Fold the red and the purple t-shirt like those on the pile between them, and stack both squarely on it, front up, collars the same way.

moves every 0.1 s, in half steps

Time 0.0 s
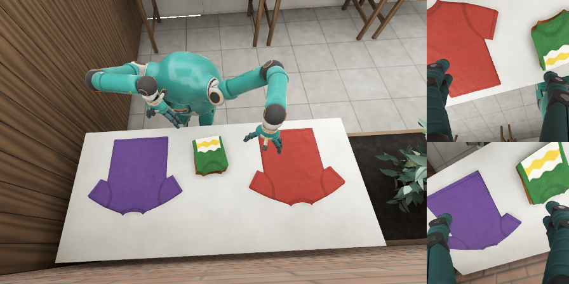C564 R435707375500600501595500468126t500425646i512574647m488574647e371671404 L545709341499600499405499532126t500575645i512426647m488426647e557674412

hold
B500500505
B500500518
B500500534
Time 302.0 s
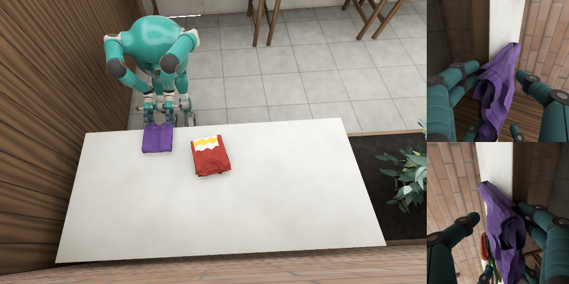C564 R386784413504526403499597526050t500466645i512533646m488533646e369699449 L422785415504526404501404474050t500534646i512467646m488467647e437698452

Rt500502500i500498500m500498500 Lt500498500i500501500m500502500
Rt500508499i500493499m500493499 Lt500492498i500506499m500506499
Rt500499501i500500501m500499501 Lt500501500i500501500m500501500
Rt500500501i500500501 Lt500499500m500501500e507502497
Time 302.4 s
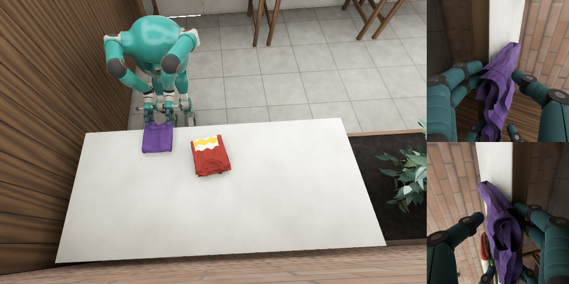C564 R386784413504526403499597526041t500471645i512529646m488529646e370699449 L422784415504526404501404474041t500529645i512471646m488471646e439699452

Rt500505499i500496499m500496499 L500498500t500495500i500504500m500505500e517510495
Rt500501500i500499500m500499500 Lt500501500i500500501m500501500e517508495
R500498500t500506499i500495499m500495499 Lt500495499i500505499m500505499
Rt500500501i500498501m500498501 Lt500500501i500502500m500502500
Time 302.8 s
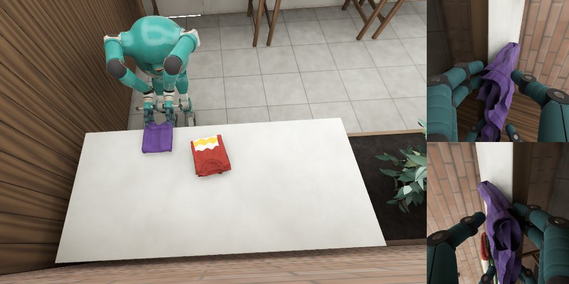C564 R386784413504526403499597526035t500475645i512526646m488527646e369699449 L422784415504526404501404474035t500526644i512473646m488474646e442700451

Rt500505499i500496499m500496499 Lt500495499i500504499m500504499
Rt500498501i500500501m500499501 Lt500490497i500508498m500508498
Lt500502501i500500501m500500501
Rt500501500i500500501m500499500 Lt500501501i500499501m500499501
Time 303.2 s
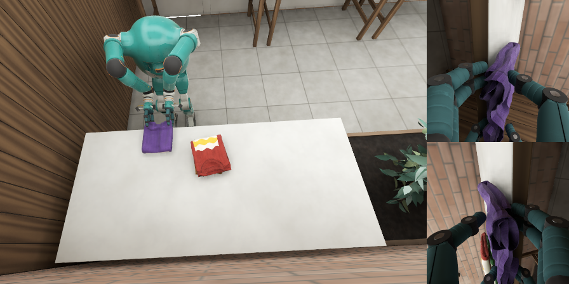C564 R386784413504526403499597526034t500474646i512526647m488525647e369699449 L422784415504526404501404474028t500522644i512477646m488477646e442700451

Rt500508498i500494499m500495499 Lt500495500i500504500m500504500
Rt500503499i500497499m500497499 Lt500486496i500510497m500510497
Rt500508498i500492498m500492498 Lt500487496i500511497m500511497
Rt500513496i500489497m500488497 Lt500489496i500510497m500510497
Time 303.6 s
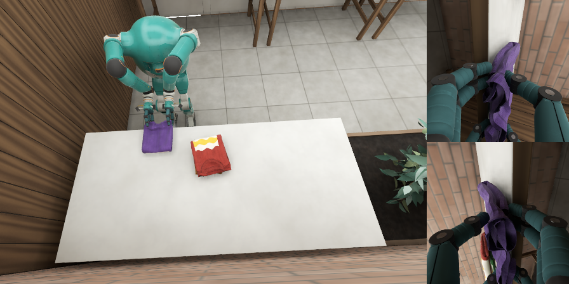C564 R386784413504526403499597526024t500480644i512521646m488521646e369699449 L422784415504526404501404474011t500512642i512484644m488484644e441700451

Rt500514495i500488497m500488497 Lt500496500i500504500m500505500
Rt500511496i500490497m500490497 Lt500495499i500504500m500505500
Rt500508498i500493498m500492498 L499500498t500496499
Ri500493498m500492498 Lt500491496i500508498m500509497
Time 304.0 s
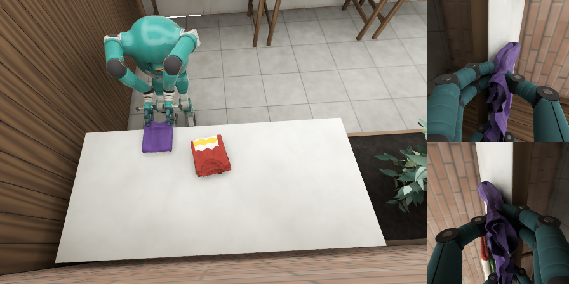C564 R386784413504526403499597526005t500490641i512511644m488513644e369699449 L422784414504526404501404474007t500511643i512487644m488486645e441700451

R499498498t500508497m500492498 L501498497t500491497
Rt500509497i500492498m500491498 Lt500490496m500509497
Lt500489496i500508498m500510497
R501500497m500491497e489502494 Lt500489495i500508497
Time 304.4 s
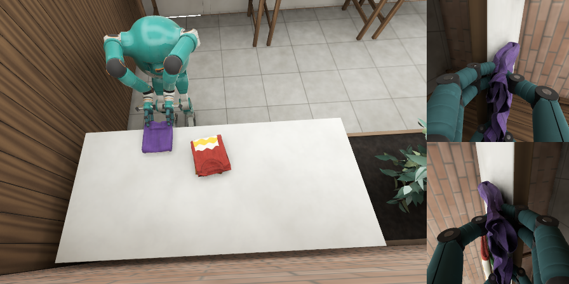C564 R386784413504526403499597526004t500491643i512511645m488512645e369699449 L422784414504526404501404474005t500510643i512489645m488487645e442699451

Rt500510496i500491497m500490497 L499500498i500509497e506504498
R499500498t500511495m500489496 Lt500488495m500511496e513506495
hold
Ri500490496 L502498499498500501500
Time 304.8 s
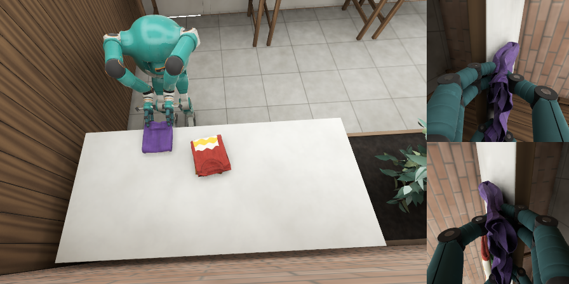C564 R386784412504526403499597526004t500491643i512511645m488512645e368699448 L422784414504526404501404474004t500510644i512489645m488488645e443700451

L500502500
Lt500487494i500509496m500511496
hold
hold
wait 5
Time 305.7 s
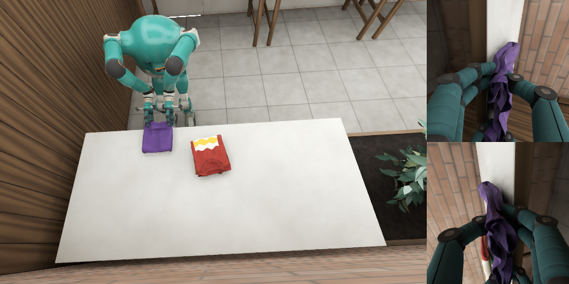C564 R386784412504526403499597526004t500490643i512510645m488512645e368699448 L422784414504526403501403474004t500510644i512489645m488488645e443700450

R499486498506500500500e473482498 L499486498506500500500e529482501
R498474496512500502500e447464496 L499472498513500499500e555468503
R500468494514500503500e435460498 L500468496515500500500e562464505
R499466492515500500500e434462501 L500468494513502501500e566468508
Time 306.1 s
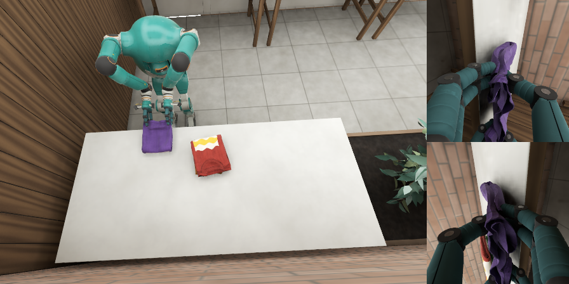C564 R386779412504534406498594534004t500491643i512511645m488512645e359694448 L422779413504534406501406466004t500510644i512489645m488488646e452695451

R498468490515500500500e434468503 L500470494513502501500e568472509
R498470490513500501500e434474503 L501470493515500500500e565476511
R498468490513500501500e435478505 L501468491515500500500e562478514
R498470490516502502500e437480508 L501468491515500500500e558480515
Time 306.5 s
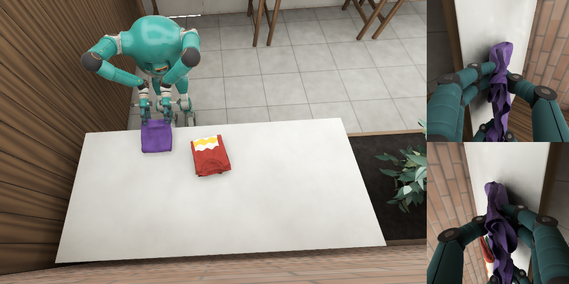C564 R386773410504545411498590545004t500491643i512511645m488512645e344687449 L422773412504545411501411455004t500509643i512489645m488487646e466690454

R498470490516502502500e439484510 L500470489515500500500
R497468488515500500500e440486511 L499468487515502500500
R498468486515500500500e442488512 L499468487516502502500e539476521
R498468484518500501500e449492512 L500468485516500502500e546490518
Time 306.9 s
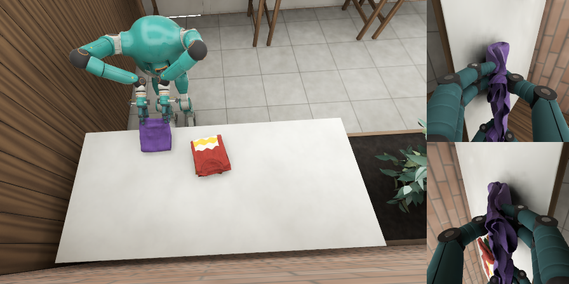C564 R386766408503555417498583555004t500491643i512511645m488512646e332684451 L422766409503556417502417444004t500509643i512489645m488487646e475684458

R500470483518500501500 L501470482515500500500e533488517
R499470481515500500500 L501470482515500500500e523480519
R499470481516500502500 L501470482515500500500e518480518
R499470481516500502500e477490513 L501468480515500500500e521488515
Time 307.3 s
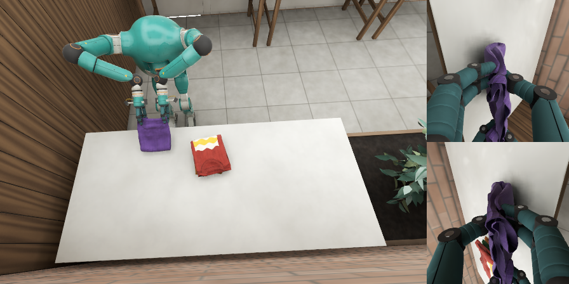C564 R386760404503565424497576565004t500491643i512511645m488512646e325680455 L423760405503565424502424435004t500509643i512489645m488487646e481680462

R500472483517500500500e473502507 L501470482517500500500e523500510
R498474484517500500500e479500506 L501470482517500500500
R500472483516500502500e490492508 L501472482516500502500
R500472483516500502500 L501472482516500502500i500510496m500512495
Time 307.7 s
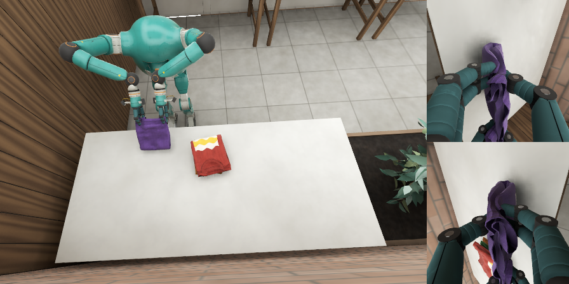C564 R387754400503574433497567574003t500491643i512511645m488512646e321679456 L423754402502575433503433425003t500509643i512489645m488487646e485679464

R500474483518500501500 L501474482515500500500
R500474483518502501500 L501474482515500500500
R498476484518502501500 L501476482517500500500
R500476483518500501500 L503476481517500500500i500510496
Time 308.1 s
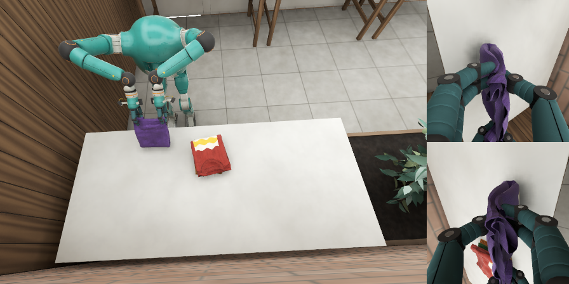C564 R387749397502582444497557582003t500491643i512511645m488512646e321678457 L423749398502583444503444418003t500508643i512489645m488487646e485678465

R500478483515500500500 L501476482515500500500
R500478485515500500500 L501476482515500500500
R499476487518500501500 L503476486517500500500
R500476489518500501500e514496498 L502476488517500500500
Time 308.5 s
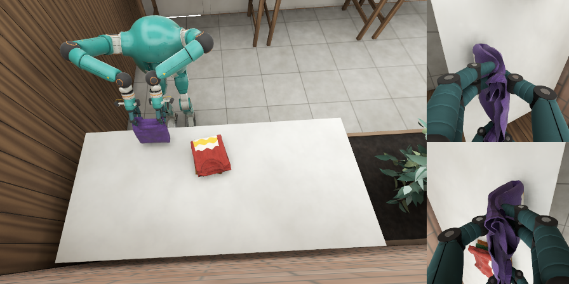C564 R387744394502589454497546589003t500491643i512511645m488512646e322678456 L423744395502589455503455411003t500508643i512489645m488487646e483678464

R500478494518500501500 L501476491515498500500
R498476496515500500500 L501474493515498500500
R499474498515500500500 L500474496515500500500
R499474498513500501500 L501474497513500501500
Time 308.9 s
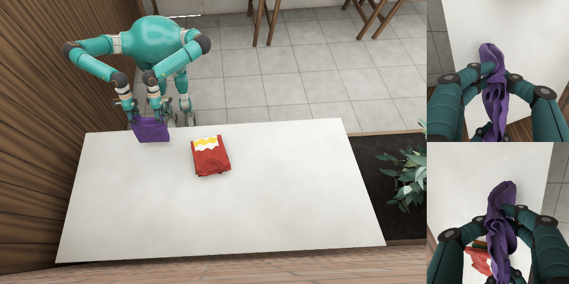C564 R387738393502594465496535594003t500491643i512511645m488512646e325678456 L423738394501594465504465406003t500508643i512488645m488487646e480679463

R500474500512500502500 L502472499511500500500e485492500
R499474503512500502500 L501472502511500500500
R499472503513500499500 L501472502511500500500
R499472503513500499500 L503474501513500499500
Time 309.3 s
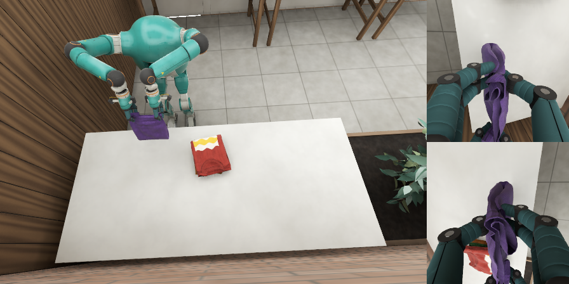C564 R387732393502596474496526596003t500491643i512511645m488512646e328678455 L423732395501596474504474404003t500508643i512488645m488487646e477678462

R499472503512500502500 L501472502513500499500
R499472503512500502500 L501472502511500500500
R500472504513500499500 L501472502511500500500
R500474504513500499500 L500474504511500500500
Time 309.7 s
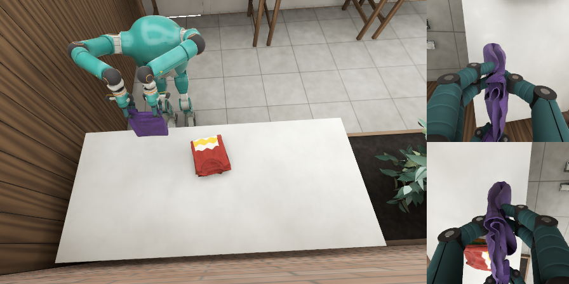C564 R387726394501598482496518598003t500491643i512511645m488512646e332678455 L423726396501598482503482402003t500508643i512488646m488487646e473678461

R498476505509500501500e520492503 L500474504511500500500
R499474507507500501500 L500474506509500501500
R500474511507500501500 L501474508506500500500e484490504
R500474511507500501500 L502474510506498500500e487488505
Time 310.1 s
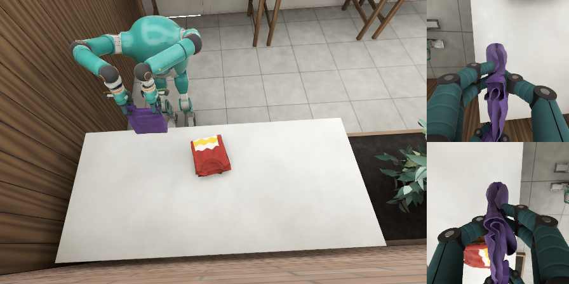C564 R387720396501599488496512599003t500491642i512511645m488512646e336676455 L423720397500599488504488401003t500508643i512488646m488487646e469677461

R498474512507502501500 L501474513506500500500e488490503
R499476513506502500500 L499476513506500500500
R500476515506500500500 L500476515506500500500
R497476514507500501500 L502476514507500501500
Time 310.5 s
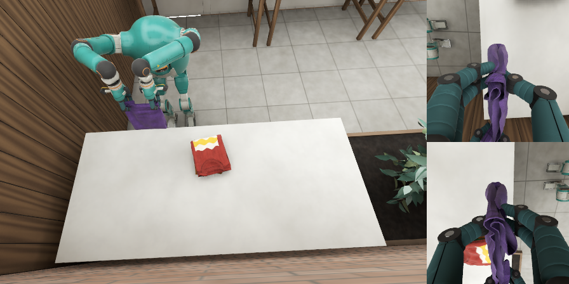C564 R387715399501600493496507600003t500491642i512511645m488512646e338675456 L423715401500600493503493400003t500508643i512488646m488487646e467675462

R499486509 L501484508
R499496503502500499500 L501496502502500499500
R498500501
hold
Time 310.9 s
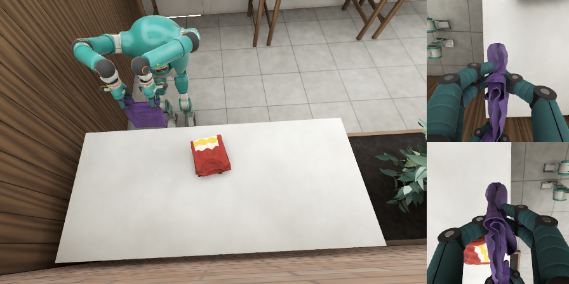C564 R387714400501600495496505600003t500491642i512511645m488512646e339675456 L423714401500600495503495400003t500508643i512488646m488487646e466675462

hold
hold
hold
hold
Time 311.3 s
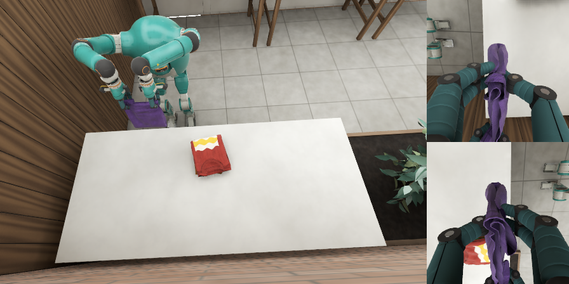C564 R387714400501600495496505600003t500491642i512511645m488512646e339675456 L423714401500600495503495400003t500508643i512488646m488487646e466675462

hold
hold
B501501500
B501504500
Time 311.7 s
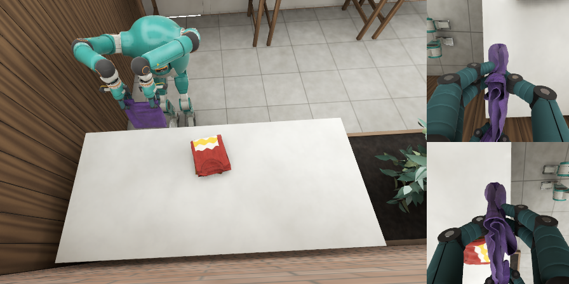C564 R387714400501600495496505600003t500491642i512511645m488512646e339675456 L423714401500600495503495400003t500508643i512488646m488487646e466675462

B502508500
B502512500
B503516500
B504520500
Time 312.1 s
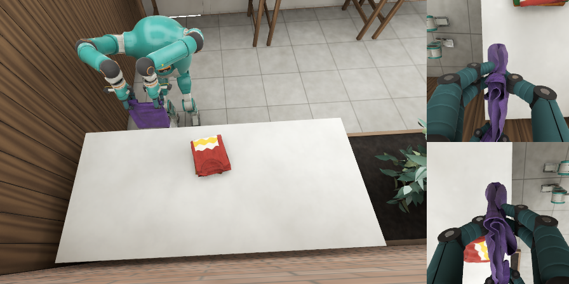C564 R391714399501600495496505600003t500491642i512511645m488512646e344675455 L428714400500600495503495400003t500508643i512488646m488487646e471675461

B505523500
B506526500
B506529500
B506531499
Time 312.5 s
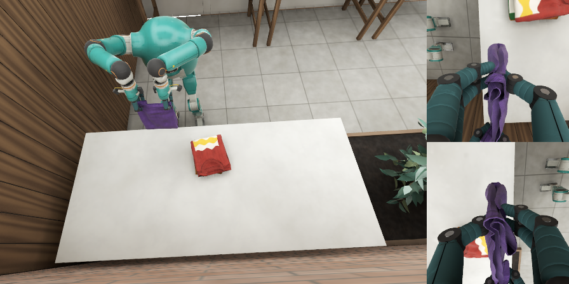C564 R405714397501600495496505600003t500491642i512511645m488512646e355675453 L441714398500600495503495400003t500508643i512488646m488487646e482675459

B507534499
B508536500
B508537500
B508537500
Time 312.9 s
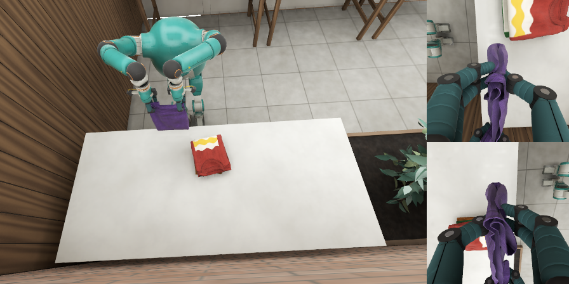C564 R419714395501600495496505600003t500491642i512511645m488512646e371675451 L455714396500600495503495400003t500508643i512488646m488487646e498675457

B508538500
B508538500
B508537500
B507536500
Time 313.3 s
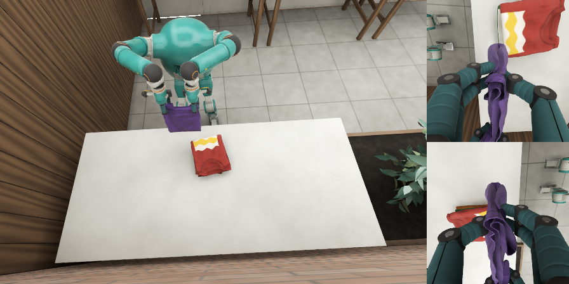C564 R437714392501600495496505600003t500491642i512511645m488512646e387675448 L473714393500600495503495400003t500508643i512488646m488487646e515675454

B507535499
B507533499
B507530500
B506528500
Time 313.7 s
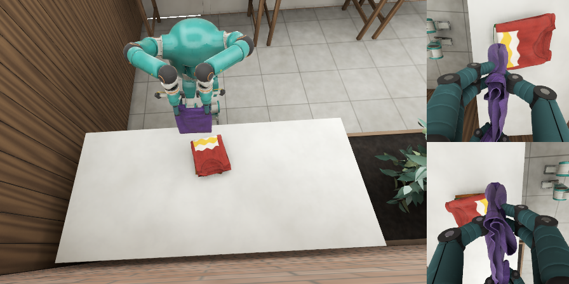C564 R451714389500600495497505600003t500491642i512511645m488512646e402675446 L487714390500600495503495400003t500508643i512488646m488487646e529675451

B505525500
B504522500
B504519500
B503515500
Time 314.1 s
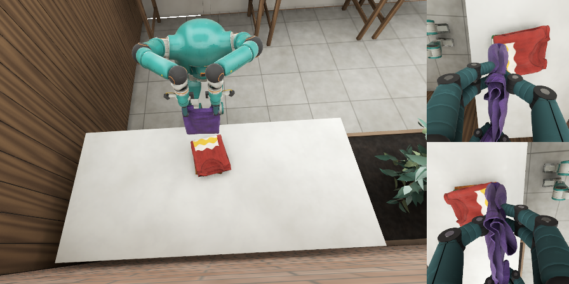C564 R461714388500600495497505600003t500491642i512511645m488512646e412675444 L497714389500600495503495400003t500508643i512488646m488487646e539675450

B502510500
B501506500
hold
hold
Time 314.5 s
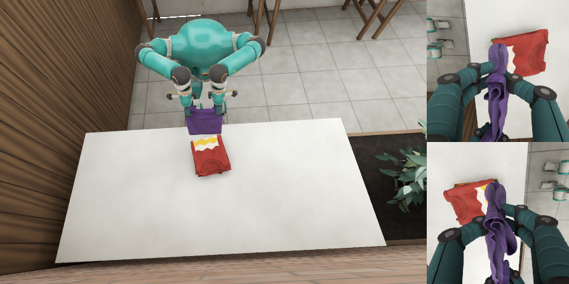C564 R463714388500600495497505600003t500491642i512511645m488512646e415675444 L499714389500600495503495400003t500508643i512488646m488487646e543675449

hold
hold
hold
hold
R500500500
